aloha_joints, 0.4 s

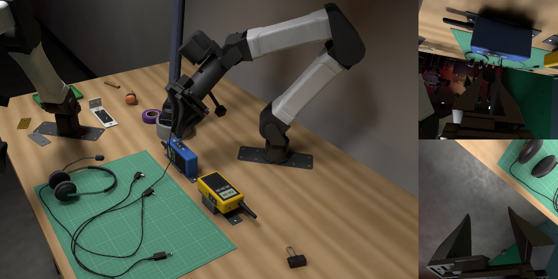R joints 1 27 73 82 89 -2, 397 -297 915, -4 1 -100, -4 100 1, 75. L joints 85 -34 144 28 120 29, 149 56 903, 55 -54 -63, 70 71 0, 21. Camera 1012 304 1456, -82 -16 -54, -20 98 2
[1.487, -0.602, 2.507, 0.487, 2.102, 0.500, 0.28, 0.009, 0.464, 1.282, 1.430, 1.561, -0.035, 1.00]

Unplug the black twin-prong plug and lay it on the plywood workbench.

[1.487, -0.614, 2.459, 0.549, 2.106, 0.500, 0.15, 0.009, 0.464, 1.282, 1.430, 1.561, -0.035, 1.00]
